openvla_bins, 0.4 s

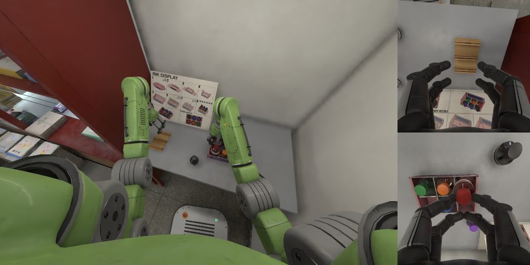R 99 51 697, 0 56 83, -97 -22 14, 22, tips 18 -18 147, 18 19 147, -18 6 142, -18 -7 142. L -235 -23 704, 0 57 82, -96 -22 15, 48, tips 19 32 146, 18 -32 147, -18 -32 146, -18 32 146. Base. Camera 718, 0 -57 -82

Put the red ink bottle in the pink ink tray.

124 138 140 126 128 128 15 128 128 128 128 128 128 128 128 128 128 128 128 128 128 128 128 128 128 97 128 128 128 128 128 128 128 128 128 128 128 128 128 128 128
